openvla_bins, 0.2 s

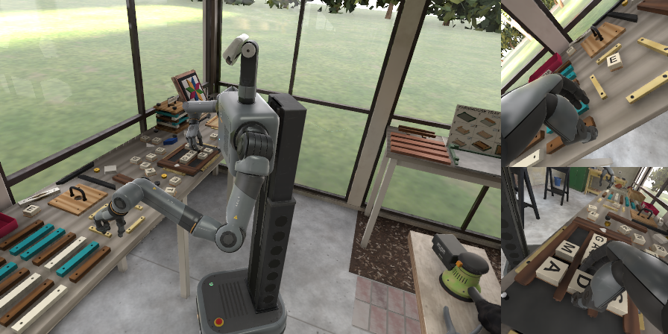R -305 -114 1848, 25 89 38, -36 45 -82, 39, tips 17 17 124, 26 74 125, 6 73 124, -14 43 56. L -495 230 1132, -7 86 50, 93 24 -27, 45, tips 17 -16 124, 26 -77 125, 6 -77 125, -13 -40 67. Base. Camera 1744, 8 -86 -51

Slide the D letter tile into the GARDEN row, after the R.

128 128 127 128 128 128 120 128 126 128 128 129 128 128 130 128 128 128 128 128 128 128 128 128 128 119 128 128 128 128 128 128 128 128 128 128 128 128 128 128 128
